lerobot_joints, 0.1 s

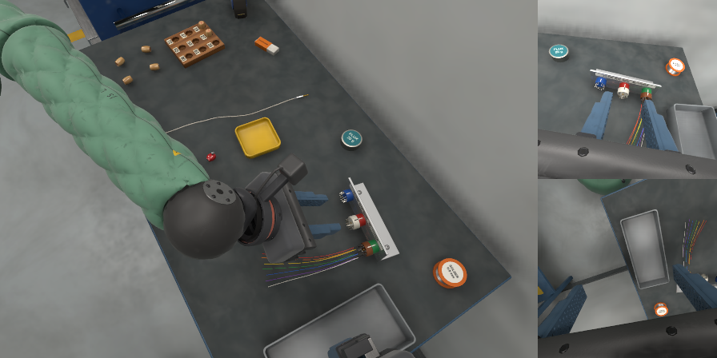R joints 117 25 -83 114 120 -96 92, 539 63 262, 0 0 -100, 0 100 0, 110. L joints 129 72 -116 142 57 -67 -106, 629 284 135, 77 -8 -63, -9 -100 1, 38. Torso joints 495. Camera 485 158 622, 17 40 -90, 91 -41 -1
{"right_j1.pos": 117.4, "right_j2.pos": 24.7, "right_j3.pos": -82.9, "right_j4.pos": 113.8, "right_j5.pos": 120.1, "right_j6.pos": -96.1, "right_j7.pos": 92.3, "right_grip.pos": 100, "left_j1.pos": 129.1, "left_j2.pos": 71.7, "left_j3.pos": -116.1, "left_j4.pos": 142.4, "left_j5.pos": 57.4, "left_j6.pos": -67.0, "left_j7.pos": -106.2, "left_grip.pos": 35, "t1.pos": 494.9}

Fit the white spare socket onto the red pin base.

{"done": true}
